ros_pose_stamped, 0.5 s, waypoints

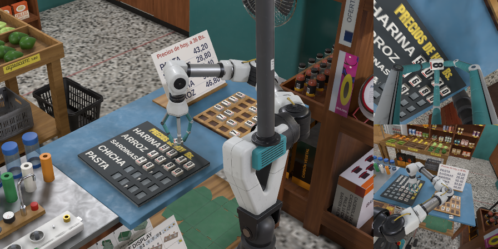R 507 -74 59, 0 0 -100, -92 -40 0, 27, tips 0 -23 199, 25 15 199, -4 6 199. Base. Camera -830 1106 1383, 60 -56 -57, -67 -74 1
pose: {position: {x: 0.5065, y: -0.0742, z: 0.0593}, orientation: {x: 0.837, y: -0.547, z: 0.001, w: 0.002}}
gripper: {position: 0.0270}
thumb: {thumb_x: 0.0000, thumb_y: -0.0231, thumb_z: 0.1993}
index: {index_x: 0.0254, index_y: 0.0145, index_z: 0.1988}
middle: {middle_x: -0.0041, middle_y: 0.0061, middle_z: 0.1995}
base: {forward: 0.0000, left: 0.0000, turn_left: 0.000}

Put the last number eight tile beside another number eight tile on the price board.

pose: {position: {x: 0.4450, y: 0.0562, z: 0.0583}, orientation: {x: 0.951, y: -0.309, z: -0.001, w: -0.001}}
gripper: {position: 0.0124}
thumb: {thumb_x: 0.0000, thumb_y: -0.0094, thumb_z: 0.1954}
index: {index_x: 0.0127, index_y: 0.0026, index_z: 0.1947}
middle: {middle_x: 0.0014, middle_y: 0.0000, middle_z: 0.1970}
base: {forward: 0.0000, left: -0.0001, turn_left: 0.000}
